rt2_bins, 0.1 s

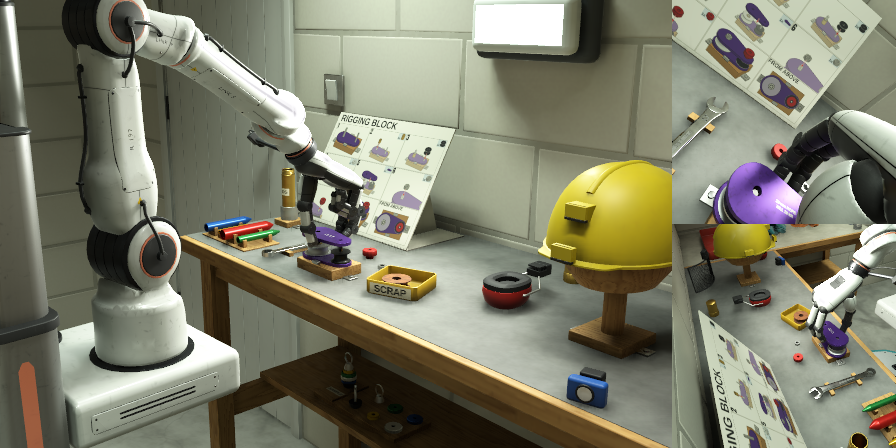R 538 72 79, -1 0 -100, 100 -8 -1, 54, tips 22 27 177, 34 103 178, 9 101 177, -14 61 79, -31 60 72. Base. Camera -511 -1127 533, 64 72 -26, 74 -67 -1

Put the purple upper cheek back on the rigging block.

0 128 128 128 127 128 129 182 128 128 128 128 128 128 128 128 128 128 128 128 128 128 128 128 128 128
